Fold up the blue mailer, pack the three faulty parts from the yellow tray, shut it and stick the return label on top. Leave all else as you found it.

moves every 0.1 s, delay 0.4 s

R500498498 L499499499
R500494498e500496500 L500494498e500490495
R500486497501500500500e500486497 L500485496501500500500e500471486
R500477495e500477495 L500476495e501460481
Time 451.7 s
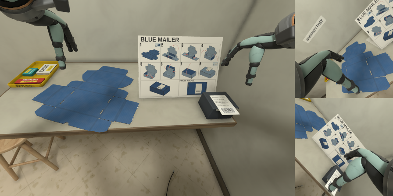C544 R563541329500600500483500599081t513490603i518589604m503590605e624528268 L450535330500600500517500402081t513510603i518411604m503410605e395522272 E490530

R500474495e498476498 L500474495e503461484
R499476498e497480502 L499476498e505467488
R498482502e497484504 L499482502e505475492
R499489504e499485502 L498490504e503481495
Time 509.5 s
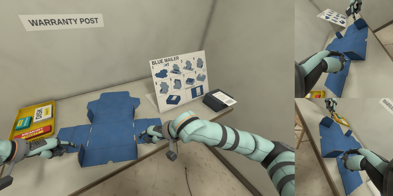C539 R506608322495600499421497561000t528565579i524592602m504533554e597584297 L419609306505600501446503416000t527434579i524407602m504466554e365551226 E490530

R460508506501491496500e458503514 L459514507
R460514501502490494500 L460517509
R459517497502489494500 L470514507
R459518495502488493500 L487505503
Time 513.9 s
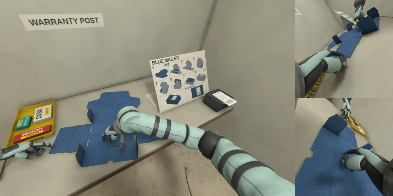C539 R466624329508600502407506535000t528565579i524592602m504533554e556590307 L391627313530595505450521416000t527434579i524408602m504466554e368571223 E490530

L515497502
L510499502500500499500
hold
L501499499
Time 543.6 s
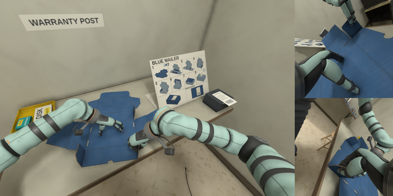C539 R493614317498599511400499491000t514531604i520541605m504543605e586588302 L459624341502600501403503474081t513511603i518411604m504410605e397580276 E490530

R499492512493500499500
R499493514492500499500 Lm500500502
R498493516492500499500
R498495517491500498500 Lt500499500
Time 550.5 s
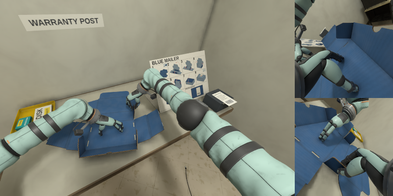C539 R484614375500600501400500490001t513531605i518544606m503545606e534561313 L459624341502600501404502474081t513508603i518411604m503410605e397580275 E490530

R501498498503500500500t502517493i499489495
R501496495508500501500i499488495m500495498e542529504
R503494492512500503500e549532501
R504493490514500503500e543525497
R503493488516500503500
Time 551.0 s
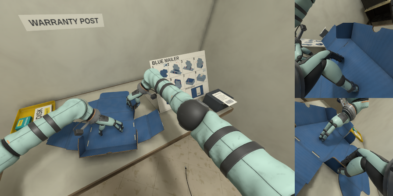C539 R484615375500600501400500490000t513532604i518543605m503545605e538564314 L459624341502600501404502474081t513508603i518411604m504410605e398580275 E490530

R503494487517500503500
R503495486517499503500
R502496486517499504500 Lm501505502
R502497487518500504500
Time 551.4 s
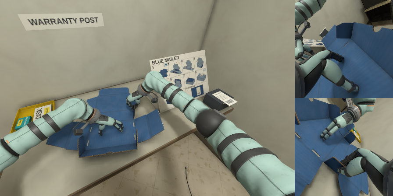C540 R484612372497597524400499491000t513532604i520542606m503544605e558575313 L459624341502600501404502474081t513508603i518411604m504410605e397580275 E490530

R503497486517500503500
R503498486511499502500 Lm500505502
R502498486505499501500
R502499485501500500500
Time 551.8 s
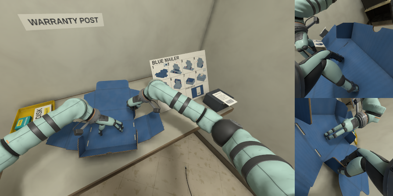C540 R485610368492588546401497490000t513532604i520542606m503544605e571583309 L459624341502600501404502474081t513508603i518411604m504410605e397580275 E490530

R503500484
R503502484
R503503484
R503504486
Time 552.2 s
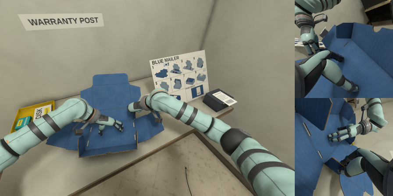C540 R486610362490580558401495489000t513532604i520542606m503544605e576587306 L459624341502600501403502474081t513508603i518411604m504410605e397580275 E490530

R502505487t505517494i497488495
R502507490
R502509492 L500506498
R501507495t506518493i494489494m501496498 L500496499
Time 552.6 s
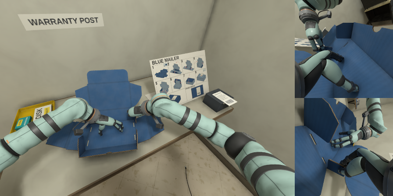C540 R487611356490580559401495489000t511532604i520542605m503544605e579589303 L459624341502600501403502474081t513508603i518411604m504410605e397580275 E490530

L501487500499499502500
L501486501t500502500m501502500
Lt500504500m500497499
Rt507518493i495489495m500497499 Lm500496498
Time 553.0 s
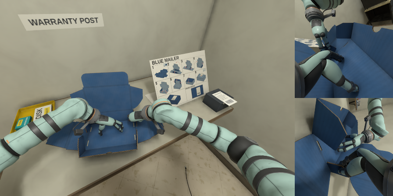C539 R488614353490580559401495489000t511531605i522539605m503543604e580591302 L459624341502600501403502474081t513507603i518411604m503410606e397579276 E490530

Lt500503500
L500496498t500493501i500503501m499501499
Rt508518493 L497481495504500501500t500493501i500505501m499505500
L494466490508500502500t500494501
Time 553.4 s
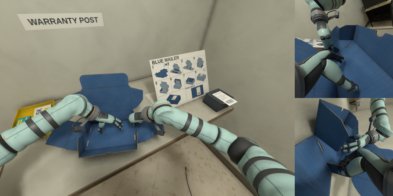C540 R487614352490580559401495489000t511531605i521540605m504544604e580591301 L459620341500600500404500473081t513509604i518411604m504413606e397577276 E490530

L490464484510500502500i500505500m500505500
L486471478511500502500t500498500i500505500m500505500e474485479
L481479472513500502500m500505500
Rt509518492 L478486467515501502500i500505500m500505500
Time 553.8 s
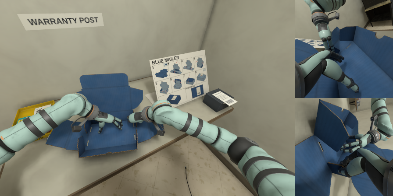C540 R487614352490581558401495489000t511532605i520541605m503544604e580591301 L458615340499600505404500473078t513505604i518415605m503414605e392574274 E490530

L475490465516501502500t500499499i500505500m500505500
L473494467517501503500t500497500m500505500
L472501472516502504500t500495500i500505500m500505500
L473507480514503504500i500505500m500505500
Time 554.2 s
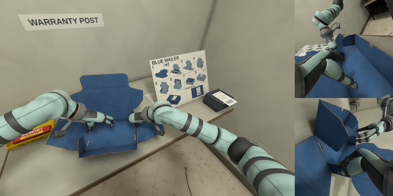C540 R487614352490581558401495489000t512532605i520541605m503544604e580591301 L451603330496597524404502473069t513501605i518420605m503420605e379569260 E490530

L483512493508502503500t500496500i500505500m500505500
L494514505t500496500i500505500m500505500
L499514509500500500500t500496500i500505500m500505500
L500512508t500496500i500505500m500505500
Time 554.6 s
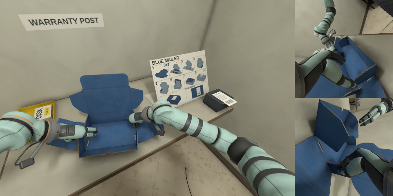C539 R488614352490581558401495489000t512532604i520541605m503544604e580591302 L439602318492588548403504476060t513498605i518426605m503426605e369566238 E490530

L500509505t500496500i500505500m500505500
L500506503t500496500i500505500m500505500
L500502502t500496500i500505500m500505500
Lt500496500i500505500m500505500
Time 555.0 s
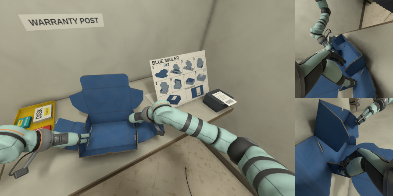C540 R487614352490581558401495489000t512532604i520541605m503544604e580591302 L436608320492585552403504478049t513494605i518432605m503432605e370570238 E490530

Lt500495500i500505500m500505500
Lt500495500i500505500m500505500
Lt500495500i500506500m500505500
Lt499495500i500506500m500505500
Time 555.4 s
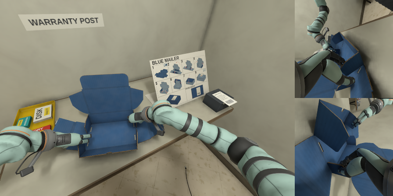C539 R488614352490581558401495489000t512532604i520541605m503544604e580591302 L435611321492585552403504478039t513490605i518438605m503438605e371571239 E490530

Lt499495500i500506500m500505500
Lt500495500i500506500m500505500
Lt500494500i500506500m500505500
Lt500494500i500506500m500505500
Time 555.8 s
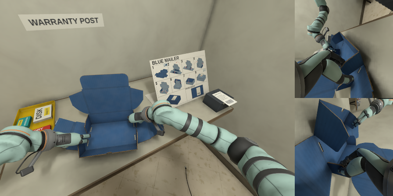C539 R487614352490581558401495489000t512532604i520541605m503544604e580591302 L435611321492585552403504478026t513484605i518445606m503444605e371571239 E490530

Lt500494500i500506500m500505500
Lt500494500i500506500m500505500
Lt500494500m500505500
Lt500494500m500505500
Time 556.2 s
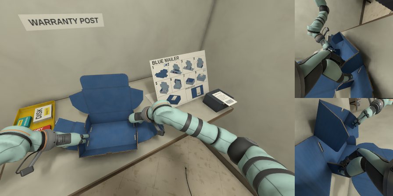C539 R487614352490581558401495489000t512532604i520541605m503544604e580591302 L435611321492585552403504478016t513479605i518451606m503449605e370571239 E490530

Lt500494500
Lt500497499i500503499m500501499
Lt501491497i499508497m500502498
L501500500t501486494i498512495m500504497
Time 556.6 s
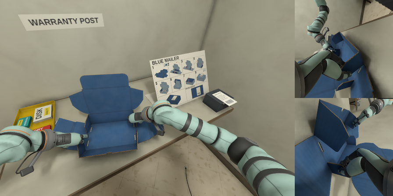C539 R487614352490581558401495489000t512532604i520541605m503544604e580591302 L435611321492585552403504478003t513472605i518457606m503455606e370571239 E490530

L500501504494500499500t502484494i498512495
L499502507488500498500t502484494i499513495m501505498
R501501501 L499502509486500498500
L499502509486500498500
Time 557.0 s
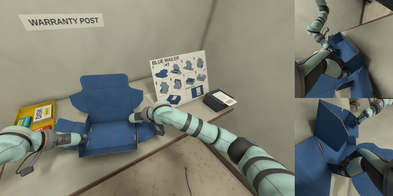C539 R487614352490581558401495489000t512532604i520541605m503544604e580591302 L435611321492585552403504478000t513469605i518458606m503457605e371572239 E490530

L499503508486500498500
L499503508486500498500
L499504508485500498500
L499504508485500498500
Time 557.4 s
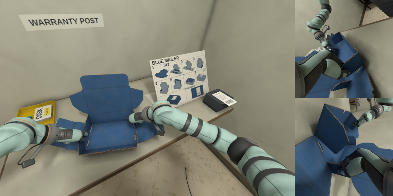C539 R488614352490581558401495489000t512532604i520541605m503544604e580591302 L435612325495594534403503477000t512469604i516459605m504459604e373570247 E490530

L499505508486500498500
R501501500500500500500 L499505507486500498500
R501502499504500500500 L499505507486500498500
R501503498509500501500 L499506507486500498500
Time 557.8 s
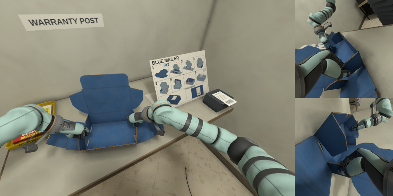C539 R488614352490581558401495489000t512532604i520541605m503544604e580591302 L434614327498599515403501477000t512469604i516459605m504459604e377569256 E490530

R501504498514500502500 L499506506486500498500m500503499
R501504498516500503500 L499506505487500498500
R501504498517501503500 L500504503492500499500
R500505498518501502500
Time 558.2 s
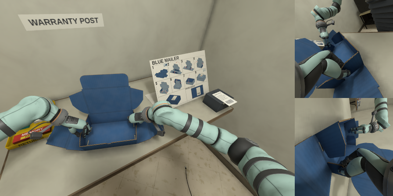C540 R488614352489576564401495488000t512532604i520541605m503544605e581593300 L434616330502600491403500477000t513470605i516459605m504459604e382569265 E490530

R499505499519500502500
R498505500517500502500
R497505501510500501500
R497505501504501500500
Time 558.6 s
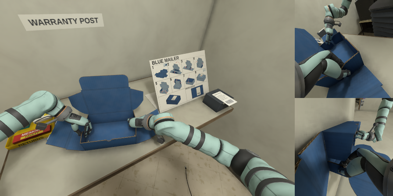C540 R488615351486559579401494488000t512532604i520541605m503545605e582602291 L434618332504597478403499477000t513470605i516460605m504459605e386569270 E490530

R498506502
R498506502 Lt501483493
hold
R501506503 L500501500
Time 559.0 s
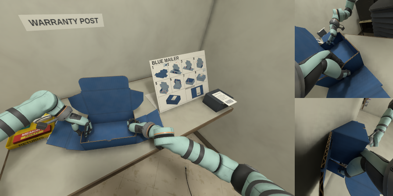C539 R486615351484543589401493486000t513532604i520541605m503544605e581608286 L434617332504598478403499477000t512470605i516459605m504459605e386570270 E490530

hold
hold
hold
L500500500t501489496i501508497m500502499
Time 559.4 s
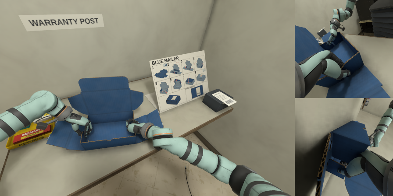C539 R486616351485543589401493487000t513532604i520541605m503544605e580608287 L434618332504598478403499477000t512470604i516460605m504459605e387570270 E490530

L500498500t500497500i500502500m500501500
L500495499501500501500t500501500i500499500m500499500
L500490498503499501500t500501500i499498501m500498500
L500481496507499501500t500501499m500497500
L500473495510499502500t500501499i499497501m500497500
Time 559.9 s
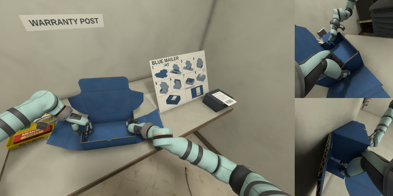C539 R486616351485544589401493487000t513532604i520541605m503544605e580608287 L434618332504598478403499477000t512470604i517459605m504459605e386570271 E490530

L497470494513498502500t500506499i499488501m500491500
L491470495515498502500t501512500i500485499m500486501
L483475497516499503500t501515500i501480500m500483500
L476480499516500503500t501517500i502479499m500482500
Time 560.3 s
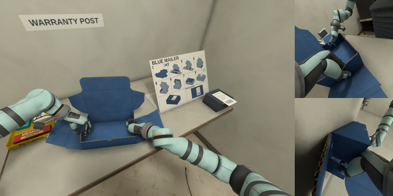C539 R486616351485544589401493487000t513532604i520541605m503544605e581608286 L433612331502599486403499476003t512473605i516458605m504457605e382566266 E490530

L471483500516500502500t500515500i501482500m500483500
L467486500516500502500t500509500i501489500
L464491499515502501500t500503500m499493500
L463497497513504499500
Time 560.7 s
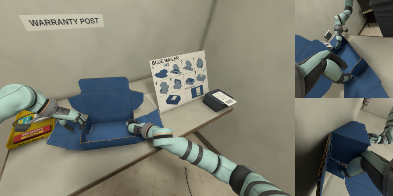C539 R486616351485544589401493487000t513532604i520541605m503544605e581608287 L428600330498599510404501473030t513484604i516442605m504442605e374561256 E490530

L461505495510506496500t500499500
L459511492508508493500
L458515491506510491500
L461516491505510491500
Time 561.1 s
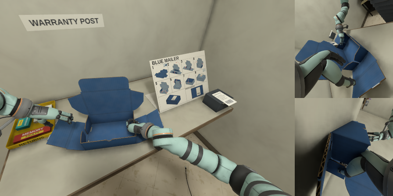C539 R486616351485544589401493486000t513532604i520541605m503544605e581608287 L410595330498593535403507477055t513495604i517427606m503427605e369561243 E490530

L477510494503506495500
L494503498501502499500
R502505504502500500500
hold
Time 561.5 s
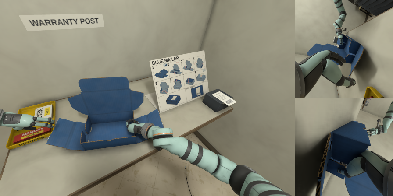C539 R486616351485544589401493486000t513532604i520541605m503543605e581608287 L392601327516588544403521492055t513494604i517427606m503427605e369568237 E490530

hold
hold
hold
L501500501
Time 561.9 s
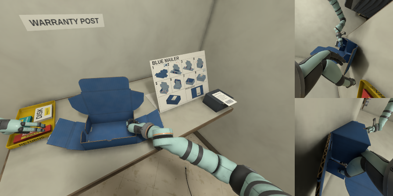C539 R486616351484543589401493486000t513532604i520541605m503544605e581608287 L391602326517588545403522494055t513494604i517427606m503427605e369569237 E490530

hold
L501499501
hold
hold
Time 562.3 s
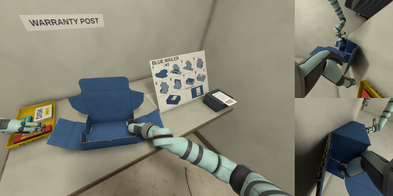C539 R486616351484543589401493486000t513532604i520541605m503543605e581608287 L391602326517588545403522494055t513494604i517427606m503427605e369569237 E490530

R501506505 L501515501500501498500
R501506507 L501532502501502496500e509526506
L503536502501502496500e511529507
Rt502516494i497490495 L505532503500502496500e512527507
R501506506 L512522504500502497500e511524506
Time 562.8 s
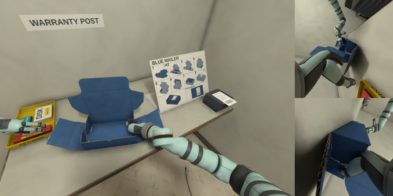C539 R486616351484543589401493486000t513532604i520541605m503543605e581608287 L391603327518588545403523494055t513494604i517427606m503427605e370571238 E490530

L520513505500501498500
L526506505500501498500
L529501505501501498500
L529498507500501497500
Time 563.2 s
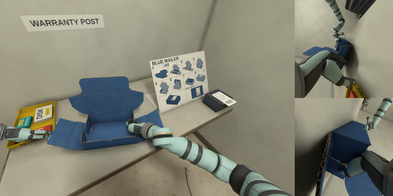C539 R486616352484543589401493486000t512532604i521541605m503543605e581608288 L393618328525586545404529498054t513494604i517427606m503427605e375583241 E490530

L527495509499502496500
L525490510499502496500m501500500
L524486510499502495500
L523483511499502495500
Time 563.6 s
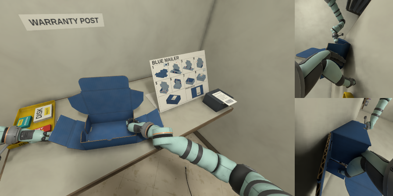C539 R486616352484543589401493486000t511532604i521541605m503543605e581608287 L405620330530584545406534500054t513494604i517427606m503427605e377587242 E490530

L522481511498502496500
L521480510498501497500
L520480510499501497500m499498500
L521484509499501496500
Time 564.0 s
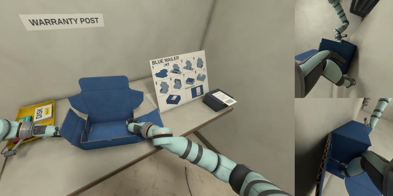C539 R486616352484543589401493486000t511532604i521541605m503543604e581608287 L415616334536583542408539502054t513494604i517427606m504428605e380588248 E490530

L521489508499502495500
L521497507500503492500i500495500
L521504506500504489500i500490500
L520508505500503491500i501487500
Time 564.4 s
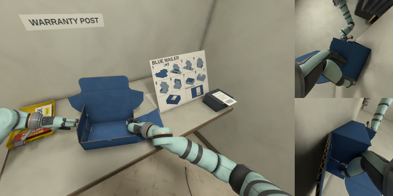C539 R486616352484543589401493486000t511532604i521541605m503543604e581608287 L425607338542582539411545503052t513494604i517432606m504428605e382586253 E490530

L517508503501502495500i501490499e515515505
L509506501i501494499
L503502501i501497500
Li501499500
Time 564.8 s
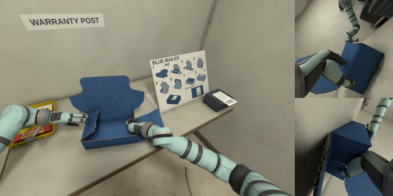C539 R486616352484543589401493486000t511532604i521541605m503543604e581608287 L432607340554576537417556507053t513494604i517430605m503427605e388590258 E490530

Li501501501
Li501503501
Li500504501
Li500505500
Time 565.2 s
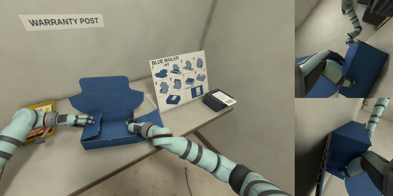C539 R486616352484543589401493486000t511532604i521541605m503543604e580608287 L436609341557574537419558509057t513494604i518422605m503427605e390593258 E490530

Li500505500
L501501501500499503500t500495500m500504500
L502504502500496510500t500494500i500506500m500505500
L504506503501493517500i500506500m500505500
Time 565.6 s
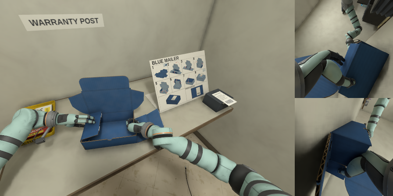C539 R486616352484543589401493486000t511532604i521541605m503543604e580608287 L436608341557574537419558508057t513494604i518423605m503427605e390593258 E490530

L504508503502492519500t500495500i500507500m500505500
L502509502503493517500t500496500i500506500m500505500
L500510501503494514500t500496500i500501500m500505500
L500510501504494513500t500497500m500505500
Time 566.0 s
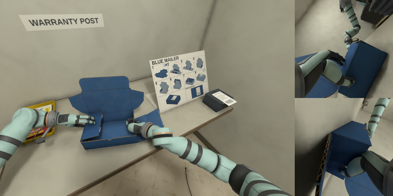C539 R486616352484543589401493486000t511532604i521541605m503543604e580608287 L436610342547579539413549505050t513490604i518425605m503430605e388592257 E490530

L500510501504494512500t500497500m501500500
L499509501504494512500t500497500m500499500
L499507501504494511500t500497500m500499500
L499506501504495510500t500497500
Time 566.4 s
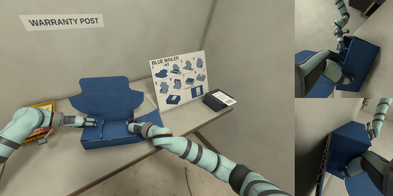C539 R486616352484543589401493486000t511532604i521541605m503543604e580608287 L436614342522586547404527497041t513486604i518429605m503435605e385590255 E490530

L498505501504496508500t500497500
L497504500504496506500t500497500
L497502500502497504500t500497500
L498500500500499503500t500497500
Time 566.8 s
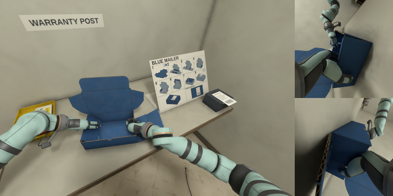C539 R486616352484543589401493486000t511532604i521541605m503543604e580608287 L435618343501584554401508489039t513482604i518428605m503433605e384590253 E490530

L498499501500499503500t500497500m500501500
L498499501500498502500
L498499500t500497500m500501500
L499498500m500501500
